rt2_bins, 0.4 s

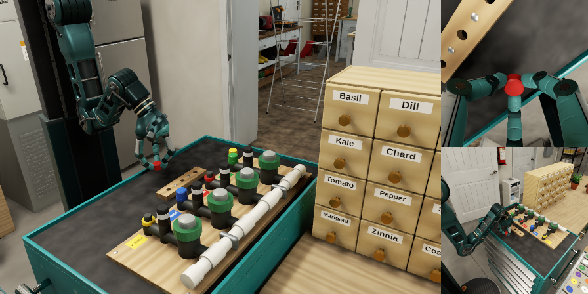R 384 68 34, 0 0 -100, -85 -52 0, 22, tips 0 -20 152, 16 9 152, -16 9 152. Base. Camera 1226 -330 504, -73 54 -42, 61 79 -4

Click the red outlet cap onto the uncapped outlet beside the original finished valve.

0 183 151 153 127 129 167 243 128 128 128 128 128 128 128 128 128 128 128 128
